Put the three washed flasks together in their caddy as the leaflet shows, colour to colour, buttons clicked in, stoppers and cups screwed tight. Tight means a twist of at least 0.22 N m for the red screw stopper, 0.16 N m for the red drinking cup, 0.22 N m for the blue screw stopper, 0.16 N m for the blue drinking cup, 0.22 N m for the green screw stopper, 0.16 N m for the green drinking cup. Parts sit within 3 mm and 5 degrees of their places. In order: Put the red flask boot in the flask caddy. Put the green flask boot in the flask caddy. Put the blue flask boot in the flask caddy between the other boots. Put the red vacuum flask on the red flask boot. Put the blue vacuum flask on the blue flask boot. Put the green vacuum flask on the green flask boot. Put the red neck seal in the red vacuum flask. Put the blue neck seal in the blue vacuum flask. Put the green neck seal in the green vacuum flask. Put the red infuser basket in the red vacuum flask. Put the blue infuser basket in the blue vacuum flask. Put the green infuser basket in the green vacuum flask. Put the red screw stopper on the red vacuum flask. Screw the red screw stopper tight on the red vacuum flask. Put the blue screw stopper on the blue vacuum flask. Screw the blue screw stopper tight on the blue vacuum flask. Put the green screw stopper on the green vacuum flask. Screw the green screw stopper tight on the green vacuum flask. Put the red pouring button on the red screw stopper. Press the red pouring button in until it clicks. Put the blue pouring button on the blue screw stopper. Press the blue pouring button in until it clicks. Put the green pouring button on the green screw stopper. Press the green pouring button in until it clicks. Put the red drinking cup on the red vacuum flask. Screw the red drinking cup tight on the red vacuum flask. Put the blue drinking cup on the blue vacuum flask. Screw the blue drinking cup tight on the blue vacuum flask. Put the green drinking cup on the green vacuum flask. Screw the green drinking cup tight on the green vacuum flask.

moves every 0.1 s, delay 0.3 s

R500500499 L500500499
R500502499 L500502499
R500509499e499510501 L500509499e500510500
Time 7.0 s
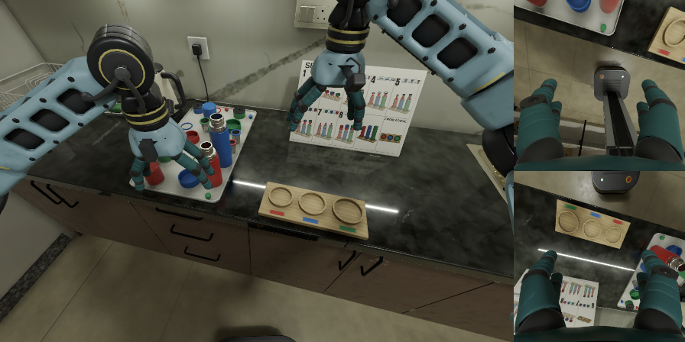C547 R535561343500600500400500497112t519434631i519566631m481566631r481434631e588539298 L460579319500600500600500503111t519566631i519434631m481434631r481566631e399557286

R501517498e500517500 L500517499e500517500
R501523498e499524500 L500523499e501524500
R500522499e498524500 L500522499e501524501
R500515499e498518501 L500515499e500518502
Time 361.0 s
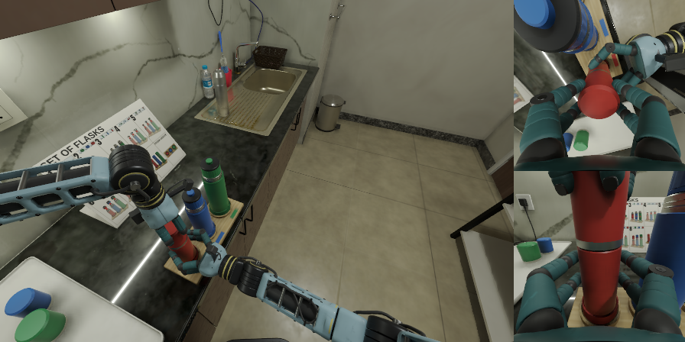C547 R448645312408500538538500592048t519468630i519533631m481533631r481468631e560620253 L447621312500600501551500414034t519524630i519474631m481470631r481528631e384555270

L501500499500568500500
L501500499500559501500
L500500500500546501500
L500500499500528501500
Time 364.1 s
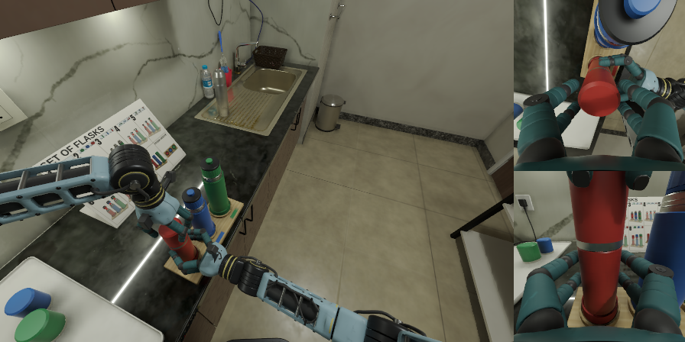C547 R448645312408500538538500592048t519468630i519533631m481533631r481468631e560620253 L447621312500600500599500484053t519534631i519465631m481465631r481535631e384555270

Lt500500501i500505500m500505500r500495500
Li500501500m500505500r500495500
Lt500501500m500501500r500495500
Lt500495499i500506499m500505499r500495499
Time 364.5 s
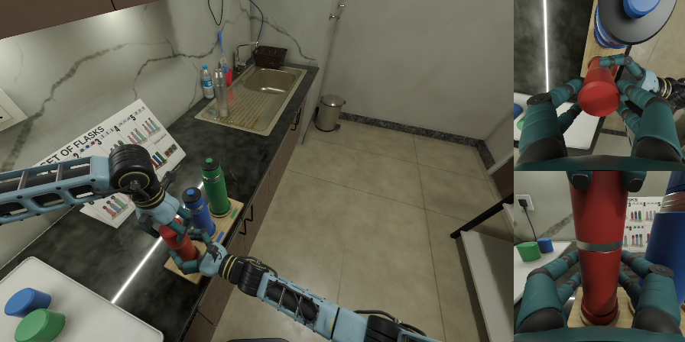C547 R448645312408500538538500592048t519468630i519533631m481533631r481468631e560620253 L447621312500600500599500484044t518530631i519470631m481470631r481529631e384555270

L501500499500510500500t500489497i500516496m500515496r500486496
L501501499500528500500t500484496i500524493m500523493r500477493
L501501499500545500500t500485496i500524492m500524492r500476492
L501500499501553500500
L501500499501555500500
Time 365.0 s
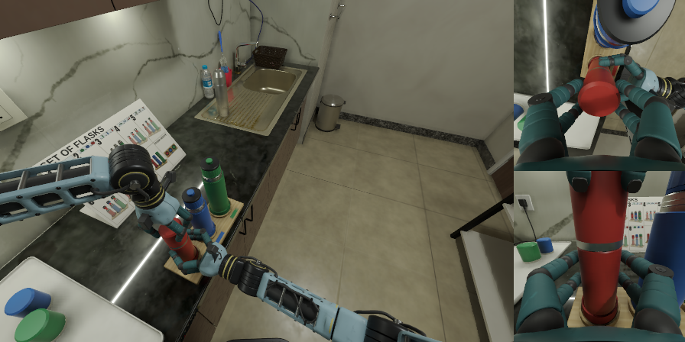C547 R448645312408500539539500592048t519468630i519533631m481533631r481468631e560620253 L447621312500600500596500472040t518528630i519472631m481473631r481526631e384555270

L501500499500555500500i500523493e500496501
L501500499500555500500
L501500499500555500500
L502500499500550500500
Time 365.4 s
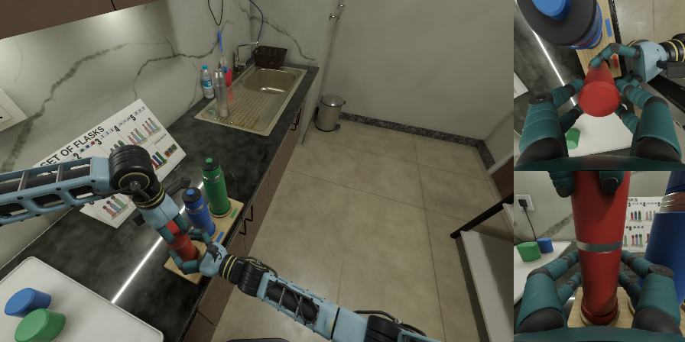C547 R448645312408500539539500592048t519468630i519533631m481533631r481468631e560620253 L447621312500600500557500418039t519527630i519472631m481474631r481526631e384555270

L502500499500541500500
L502500498500529500500
L502500498500516500500m500517494r500481493
hold
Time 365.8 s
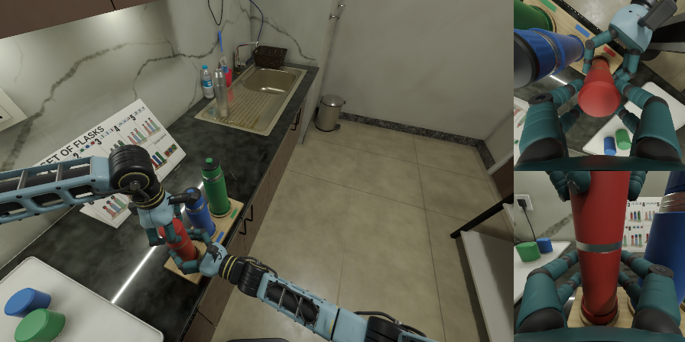C547 R448645312408500540540500592048t519468631i519532631m481532631r481468631e560620252 L447621312500600500500500400041t520528630i519470631m481477630r481524630e384555270

Ri500465487m500465487 Lm500514495r500485494
hold
hold
R500500498t500512498i500481496m500481496r500519496 Lt499492498i500514497m500507498r500492498
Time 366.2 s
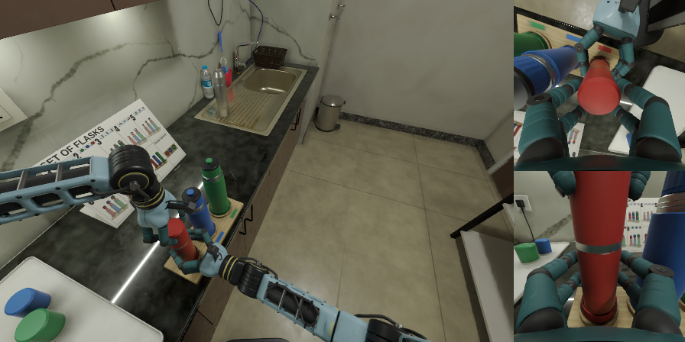C547 R448645312409499541541500591048t519468631i519532630m481532631r481467631e560620251 L447621313500600500488500401043t520529631i519469631m481479630r481521630e384555270

R501500498t500499500i500500501m500499500r500499500 L502497499t500499500i500499500m500501500r500500501
R506500496t500498500i500502500m500502500r500498500 L502489499t500502500i500498500m500498500r500502500
R513500493t500496500i500504500m500504500r500496500 L502479499t500504500i500496500m500496500r500504500
R525500489t500490500i500509500m500510500r500490500 L499471498t499510500i500491500m500485500r500515500
R533499485t500487500i500512500m500512500r500488499 L495469496500500500500t499517500i500484500m500476501r500520501
R536498486t500491500i500509500m500510500r500491499 L481477493500494500500t498511500i500490500m500480501
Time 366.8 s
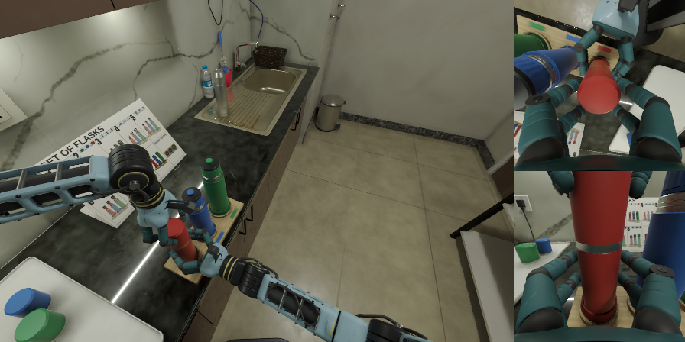C547 R450645311408500539539500592054t519465631i519535631m481535631r481465631e563620251 L447618312500600500487500401050t521532631i519466631m481477630r481523630e385554269

R533497492i500505500m500505500 L465487489500486501500i500496500m500489501
R528494503r500499500 L447501484500473501500t499499500m500497500r500505500
R522491515t500501500 L436512479500462500500r500503500
R519487527 L430521475499453500500
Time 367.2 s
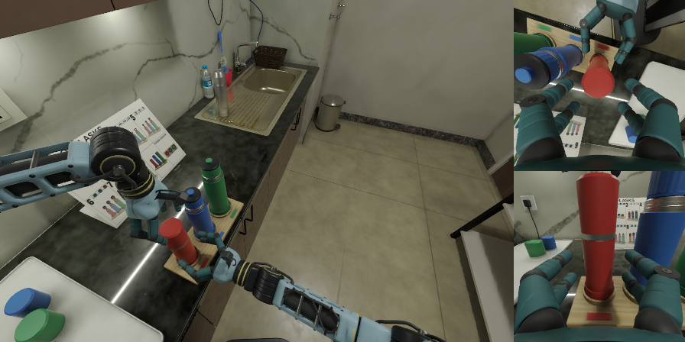C547 R460645307408500539539500592075t519454631i519545631m481545631r481455631e574619248 L442610311500600500491500400075t519545631i519454631m481457631r481540631e380552263

R517485535 L430526473499448500500
R516484537 L432528473499446501500
R515486535 L433528474500445501500
R512489527e504492516 L433528474500444502500e504502453
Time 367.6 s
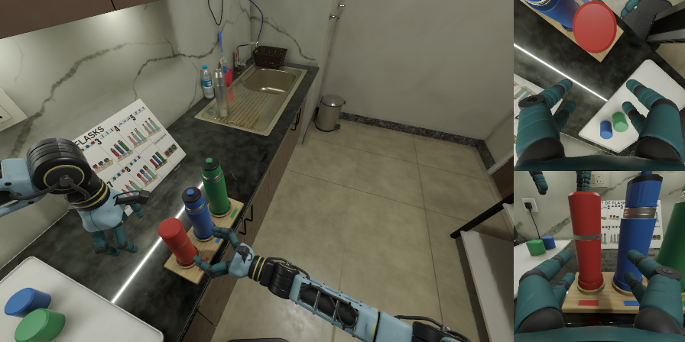C547 R469642314408500538538500592075t519455631i519545631m481545631r481454631e581616254 L420615304501600500537500407072t519544631i519455631m481456631r481544631e374554239

R509492519e503493512 L433528474500444502500
R505495509 L433528474500444501500
L431529474500445501500
L431529474500447501500
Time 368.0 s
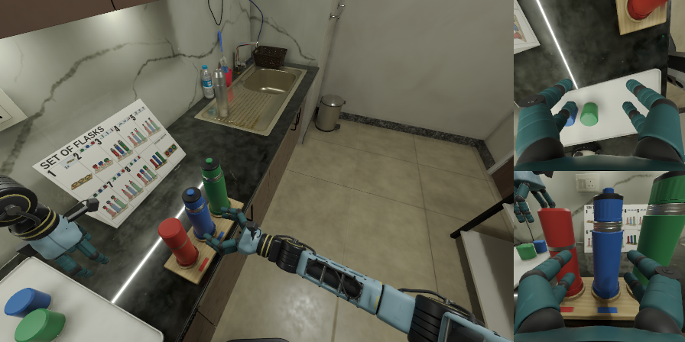C547 R473637326408500538538500592075t519455631i519545631m481545631r481454631e583613261 L392626294501600500592500460072t519544631i519455631m481456631r481544631e375554221

L431529475500451501500e503501492
L436528476500458501500e501504498
L443527479500467501500e499506505
L458523485500480502500
